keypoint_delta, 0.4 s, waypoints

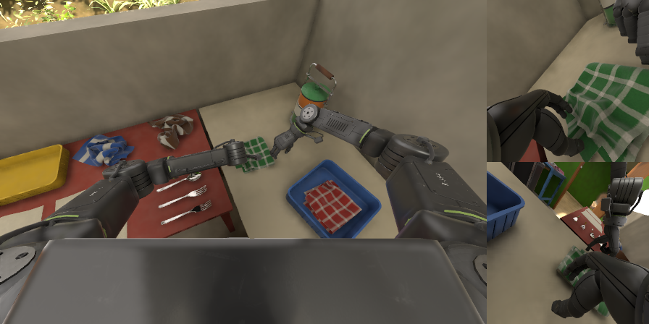R 162 595 383, -1 100 0, -92 -1 -39, 43, tips 13 11 105, 20 67 105, 5 67 105, -8 34 55, -18 32 50. L -22 603 374, 0 100 0, 9 0 -100, 45, tips 13 -11 105, 21 -69 106, 5 -68 105, -8 -33 55, -18 -33 50. Base. Head 0 60. Camera 1432, 0 87 50, 100 0 0

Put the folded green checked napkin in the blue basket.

R500487500496501498505501501t500500500i500500500m500500500r500500500l500500500 L499477501500500503501501494t500499500i499501499m500500500r500500500l500501499 B500500500 E501500
